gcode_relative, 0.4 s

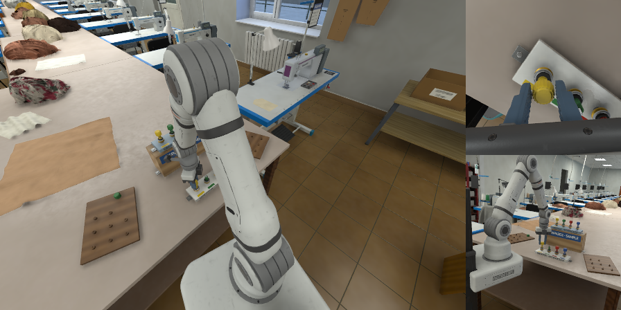R 465 60 82, 0 0 -100, 85 -52 0, 30. Base. Camera -6 113 730, 61 -32 -73, -46 -89 0

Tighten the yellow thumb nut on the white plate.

G91 G1 X0.0 Y0.0 Z0.0 A0.1 B0.0 C51.0 S29.8
